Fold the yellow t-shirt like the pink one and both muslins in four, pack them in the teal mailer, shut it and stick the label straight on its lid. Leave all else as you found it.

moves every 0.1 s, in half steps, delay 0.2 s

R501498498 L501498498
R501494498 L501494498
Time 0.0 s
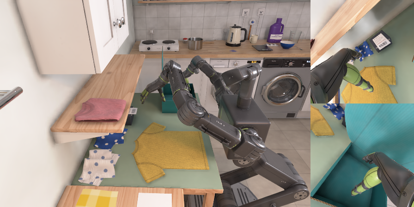C530 R541660577501600500400501503096t515488623i521606624m504606625r487607622l472604602e612657612 L495638506500600500600500495096t515512623i521394624m504394625r487393622l472396602e534613433

R499482498e502484499 L501482498e501484504
R499464498e502468499 L499466498e501468504
R499452498e498458501 L499452498e501456504
R501448498e498456501 L501448498e502454506
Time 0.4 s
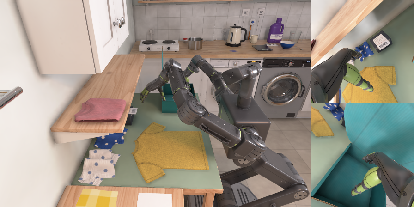C530 R541657577501600500400501504096t515488623i521606624m504606625r487607622l472604602e612656612 L495635506500600500600500495096t515512623i521394624m504394625r487393622l472396602e534612433

R501450498e500456500 L501450498e501456504
R501454498e500458500 L501456498e501456504
R501456498e502460499 L501458498e501458504
R501458498e502462499 L501458498e501460504
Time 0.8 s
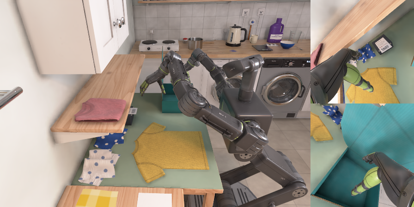C530 R541647577501600500400501504096t515488623i521606624m504606625r487607622l472604602e611646612 L495624506500600500600500495096t515512623i521394624m504394625r487393622l472396602e534602433

R501460498e502462499 L501460498e501460504
R499460498e502464499 L501462498e501462502
R499468498e508468500 L501468498e498466501
R501482498e510480499 L501482498e496476499
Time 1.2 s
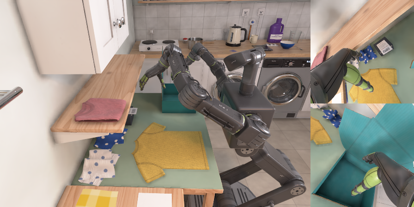C530 R541638577501600500400501504096t515488623i521606624m504606625r487607622l472604602e611637612 L495616506500600500600500495096t515512623i521394624m504394625r487393622l472396602e535593433

hold
hold
hold
hold
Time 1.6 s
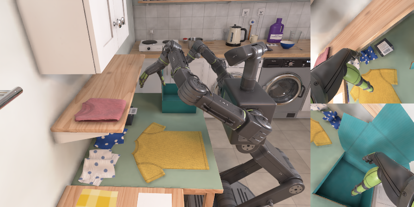C530 R541635577501600500400501503096t515488623i521606624m504606625r487607622l472604602e613632612 L494613506500600500600500495096t515512623i521394624m504394625r487393622l472396602e534588432

L509478464
L515460432
L517450417e517472433
L517452419e526464435
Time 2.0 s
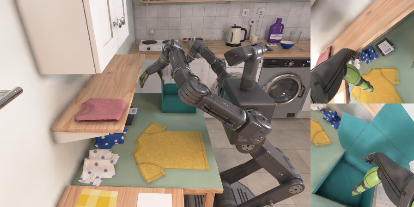C530 R541635577501600500400501503096t515488623i521606624m504606625r487607622l472604602e612632612 L495610502500600500600500495096t515512623i521394624m504394625r487393622l472396602e534588430

L518452422500498500500e525472439
L516454421e520484443
L505460418e516494444
L495464414e516498444
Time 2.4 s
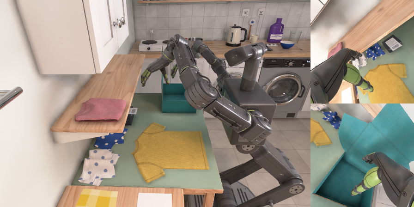C530 R541635576501600500400501503096t515488623i521606624m504606625r487607622l472604602e612632612 L499600485499600501600501496096t515512623i521394624m504394625r487393622l472396602e538582415

L491466411e516502444
L491468413e519500447
L491468413e530490448
L491466413e533490452
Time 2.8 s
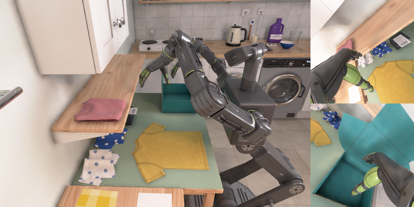C530 R541635577501600500400501503096t515488623i521606624m504606625r487607622l472604602e612632612 L498593467499600501600501496096t515512623i521394624m504394625r487393622l472396602e542581402

L491466413e525498456
L491468413e519504462
L489468414e518504466
L491470420
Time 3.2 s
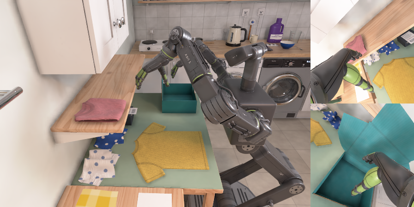C530 R541635577501600500400501503096t515488623i521606624m504606625r487607622l472604602e612632612 L496586448500600500600500496096t515512623i521394624m504394625r487393622l472396602e548581391

L495482450
L499494482
L501498498
hold
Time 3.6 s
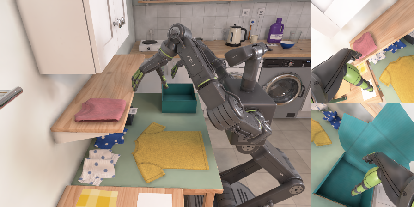C530 R541635576501600500400501503096t515488623i521606624m504606625r487607622l472604602e613632612 L494581435499600501600501496096t515512623i521394624m504394625r487393622l472396602e551582384

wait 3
L501498496
hold
hold
L501498498
hold
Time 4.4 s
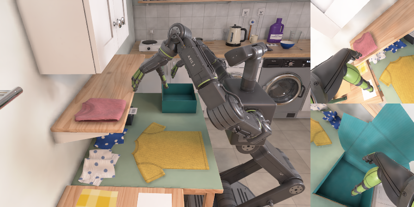C530 R541635577501600500400501503096t515488623i521606624m504606625r487607622l472604602e613632612 L494581435499600500600501496096t515512623i521394624m504394625r487393622l472396602e551582384

B497503500
B487511500
B475520501
B466527501
B464529501
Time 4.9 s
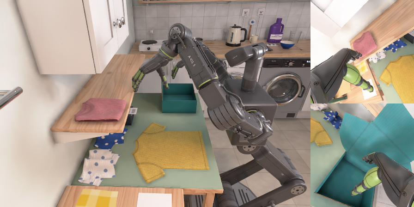C530 R543636575502600499400502504096t515488623i521606624m504606625r487607622l472604602e615632610 L496581433500600500600500496096t515512623i521394624m504394625r487393622l472396602e553582382

B469526500
L493502506499500498500 B481516500
hold
hold
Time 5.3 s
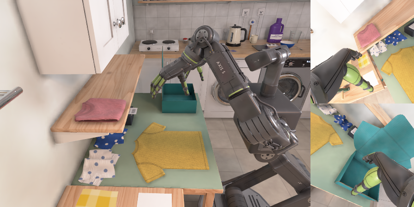C530 R560634560500600501400500503096t515488623i521606624m504606625r487607622l472604602e628632598 L514580417499600501600501496096t515512623i521394624m504394625r487393622l472396602e568582370

hold
hold
hold
hold
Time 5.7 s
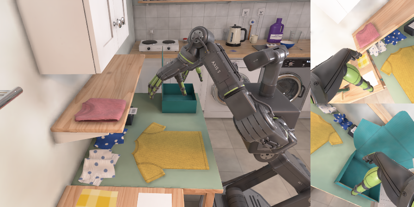C530 R557636562501600500400502503096t515488623i521606624m504606625r487607622l472604602e629632597 L510581421501600500600499496096t515512623i521394624m504394625r487393622l472396602e568582370

hold
hold
hold
hold
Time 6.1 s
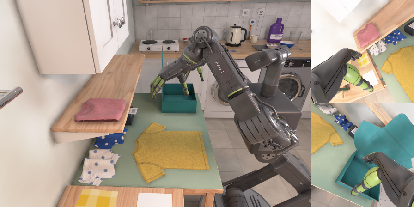C530 R558635561501600500400501503096t515488623i521606624m504606625r487607622l472604602e630632597 L512581419500600500600500496096t515512623i521394624m504394625r487393622l472396602e569582369

R501496498
R501492498
R501488498e500490500 Le500496494
R501482498e502482499 L501500498e499492488
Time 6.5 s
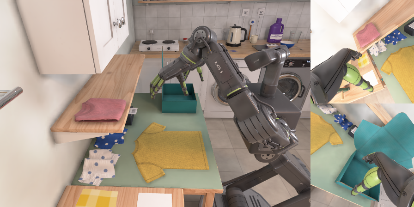C530 R558635561501600500400501503096t515488623i521606624m504606625r487607622l472604602e630632597 L512581419500600500600500496096t515512623i521394624m504394625r487393622l472396602e569582369

R501476496e502478499 Le498490486
R499472496e500474500 Le498488484
R499468498e500470500 Le500486484
R501464498e502466499 L501500498e499484482
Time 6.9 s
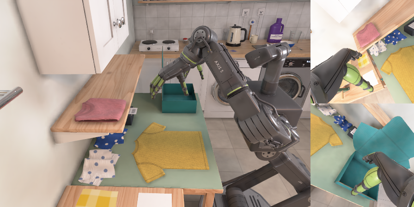C530 R558631561501600500400501503096t515488623i521606624m504606625r487607622l472604602e630629597 L512581419500600500600500496096t515512623i521394624m504394625r487393622l472396602e569580367

R501462498e502462499 Le499482482
R501458498e502460499 L501500498e499480482
R501456498e500460500 Le499480482
R501454498e500458500 Le499480482
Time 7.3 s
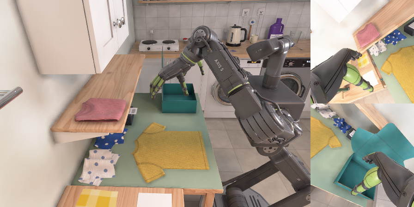C530 R558623561501600500400501503096t515488623i521606624m504606625r487607622l472604602e629621597 L512581419500600500600500496096t515512623i521394624m504394625r487393622l472396602e568576364

R501456498e500458500 Le500478484
R501456498e500458500 Le500478484
R501458498e502458499 Le500478484
R502460499e502460499 Le500478485
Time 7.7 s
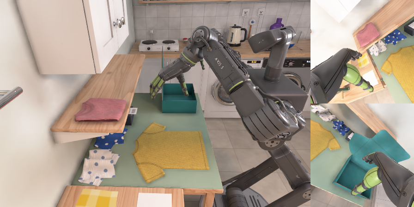C530 R558614561501600500400501503096t515488623i521606624m504606625r487607622l472604602e629612597 L512581419500600500600500496096t515512623i521394624m504394625r487393622l472396602e568572360

R502464499e502466499 L503498497e501480489
R501468498e500470500 Le502484491
R503472497e500474500 Le500486494
R503476497e500480500 Le500488494
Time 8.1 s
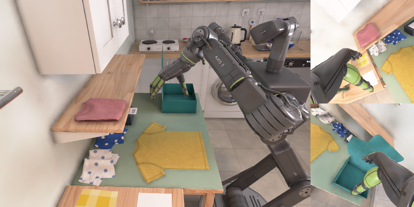C530 R558606561501600500400501503096t515488623i521606624m504606625r487607622l472604602e630604597 L512581419500600500600500497096t515512623i521394624m504394625r487393622l472396602e568567357

R501482498e502484501 L504496499
R502488499
hold
R503496497
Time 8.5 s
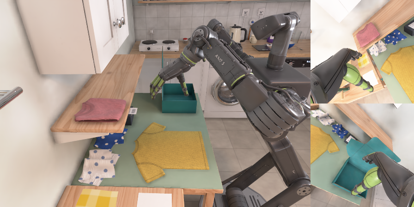C530 R558601561501600500400501503096t515488623i521606624m504606625r487607622l472604602e630599597 L512581419500600500600500497096t515512623i521394624m504394625r487393622l472396602e568564355

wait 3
L501498498
R502498499
R502502501500502500500
R501506502499504498500
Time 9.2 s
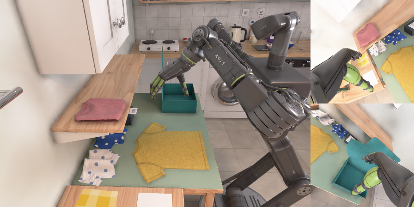C530 R558601561501600500400501503096t515488623i521606624m504606625r487607622l472604602e630598597 L512581419500600500600500497096t515512623i521394624m504394625r487393622l472396602e568564355

R499510504499506498500
R499514504497506497500
R500518506497508497500e501514498
R498522507499510496500e500514500
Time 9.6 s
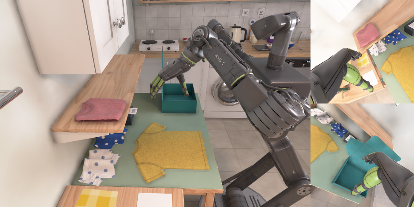C530 R558603562502600500400502506096t515488623i521606624m504606625r487607622l472604602e630599597 L512581419500600500600500497096t515512623i521394624m504394625r487393622l472396602e568564355

R498524507499510496500e502516499
R498530507497510495500e504518499
R498532507497512495500e504518499
R498538507497512495500e503518497
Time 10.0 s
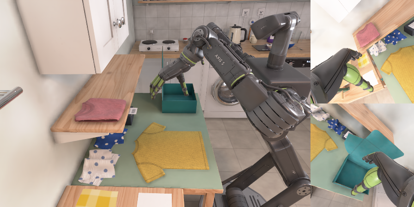C530 R557608564505600497401505512096t515488623i521606624m504606625r487607622l472604602e630602596 L512581419500600500600500497096t515512623i521394624m504394625r487393622l472396602e568564355

R497542505497512495500e501518496
R497544503496512493500e501522498
R496548501496512493500e495526495
R495550497496512493500e497530497
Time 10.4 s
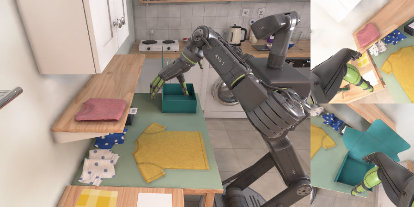C530 R556617565509599494403510521096t515488623i521606624m504606625r487607622l472604602e631606596 L512581419500600500600500497096t515512623i521394624m504394625r487393622l472396602e568564355

R494552493496512493500e497528497
R495556489496512493500e495530495
R494556485497510495500e494532493
R495558481497508495500e492532492
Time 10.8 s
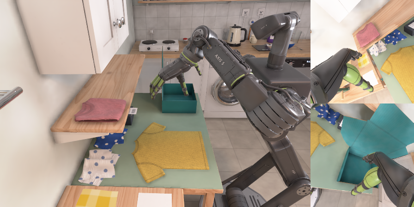C530 R555628565514598489406517529096t515488623i521606624m504606625r487607622l472604602e630611595 L512581419500600500600500497096t515512623i521394624m504394625r487393622l472396602e568564355

R493558475496508493500e488536493
R494558469496506493500e481534491
R493556465497504495500e481532491
R493556458497502495500e478534489
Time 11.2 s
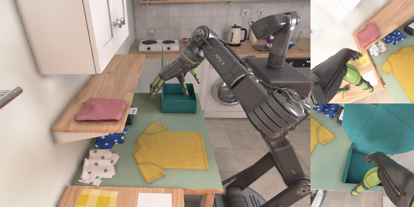C530 R553642560519597485409523534096t515488623i521606624m504606625r487607622l472604602e628619593 L512581419500600500600500497096t515512623i521394624m504394625r487393622l472396602e568564355

R493554452e476534488
R494552448499500496500e474532488
R496548445499498496500e469530486
R495546443499496498500e469528486
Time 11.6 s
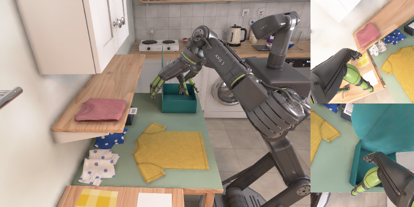C530 R551654552522596482410527535096t515488623i521606624m504606625r487607622l472604602e623626591 L512581419500600500600500497096t515512623i521394624m504394625r487393622l472396602e568564355

R496542441500496500500e467524486
R498538438500494500500e465522485
R503546433499490496500e464524483
R503552435497490495500r500504500e468522482
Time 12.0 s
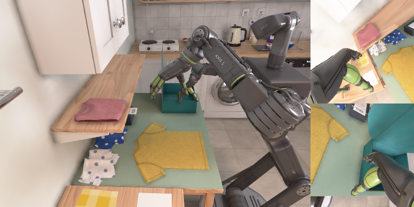C530 R549663540523596483410527534096t515488623i521606624m504606625r486605622l472604602e616631588 L512581419500600500600500497096t515512623i521394624m504394625r487393622l472396602e568564355

R503550443497492495500r498506500e469518486
R502534448498490499500r499502500e467510486
R506522447500488500500r499499500e464506489
R510516445501488504500e465504487
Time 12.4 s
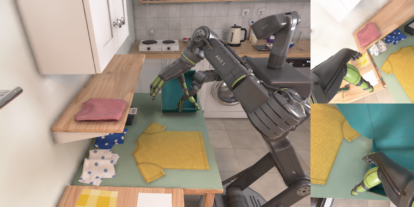C530 R549671526524596486408527528096t515488623i521606624m504606625r488608622l472604602e608636585 L511581419500600500600500497096t515512623i521394624m504394625r487393622l472396602e568564355

R511516449503490503500e465504487
R510514454503490503500e465502487
R507512459503490505500e466500489
R509512464503490505500e470500489
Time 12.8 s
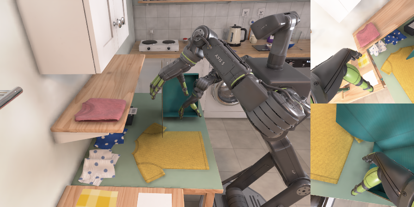C530 R551676515523597490405525520096t515488623i521606624m504606625r487607622l472604602e600637582 L512581419500600500600500497096t515512623i521394624m504394625r487393622l472396602e568564355

R512510468503490505500e472498489
R513508472503490505500e475496490
R512506474501490504500e477496492
R511506478501492504500e479496493
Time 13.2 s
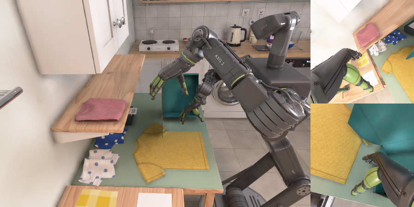C530 R553679507520598494403521513096t515488623i521606624m504606625r487607622l472604602e593637579 L511581419500600500600500497096t515512623i521394624m504394625r487393622l472396602e568564355

R510506483503494503500e479494493
R507504486503494503500e483494492
R507504488503494503500e486496493
R506504490e489498497
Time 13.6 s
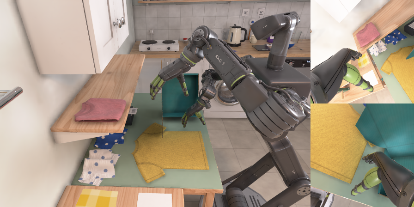C530 R555681502518598497402518508096t515488623i521606624m504606625r487607622l472604602e589636577 L512581419500600500600500497096t515512623i521394624m504394625r487393622l472396602e568564355

R507502494501496502500e493498498
Re498498499
R504498499
R502498499
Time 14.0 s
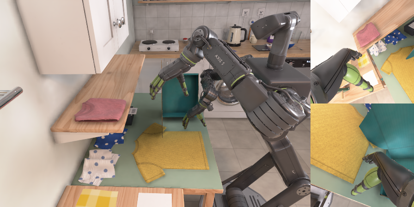C530 R556682500516599499401516504096t515488623i521606624m504606625r487607622l472604602e586635576 L512581419500600500600500497096t515512623i521394624m504394625r487393622l472396602e568564355

hold
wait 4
R504498501
hold
hold
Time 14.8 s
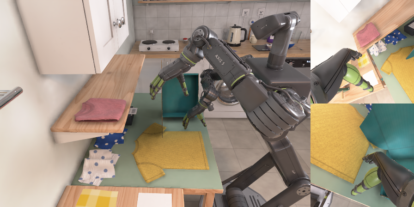C530 R556682500516599499401516504096t515488623i521606624m504606625r487607622l472604602e586635576 L512581419500600500600500497096t515512623i521394624m504394625r487393622l472396602e568564355

R502498499
hold
L502504501504500501500t500491501i500509501m500509500r500510500l500507504
L501522504516500500500t500489501i500512501m500512500r500512500l500509505
L498538507527500499500t500486501i500513500m500512500r500512500l501509504
L497542505531500498500t500488500i500511500m500512500r500512500l501510504
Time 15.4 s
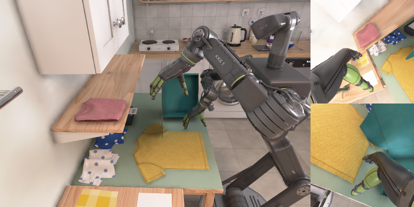C530 R556682500516599499401516504096t515488623i521606624m504606625r487607622l472604602e586635576 L512581419500600501600500497096t515510624i521397625m504396625r488396622l472397603e569565355

L497542505531500500500t500488500i500512500m500512500r500512500l500508502
L498544507531500500500t500488500i500512500m500512500r500512500l500509501
L496544509531500498500t500497500i500501500m500501500r500506500l500506500
L496544509531500498500t501485498i500506499m500503499r500505500l500506500
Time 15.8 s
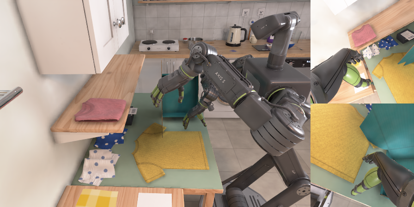C530 R556682500516599499401516504096t515488623i521606624m504606625r487607622l472604602e586635576 L510590421501597522600500496064t515493624i521415625m504413625r488413622l473411609e571574348

L496544509529500500500t500497500i500503500m500504500
L498544509529500500500i500503500
L498544509531500500500
L498544509531500500500
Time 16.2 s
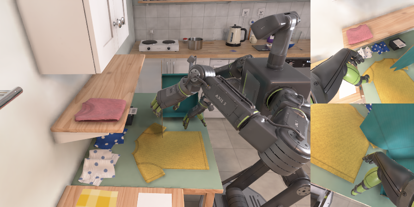C530 R556682500516599499401516504096t515488623i521606624m504606625r487607622l472604602e586635576 L509600424502590544600500496044t516480624i521423625m504420625r488421622l473419609e575583343

L496544509531500498500
L497546511531500498500
L498548517529500500500e516524491
L501548527529500500500
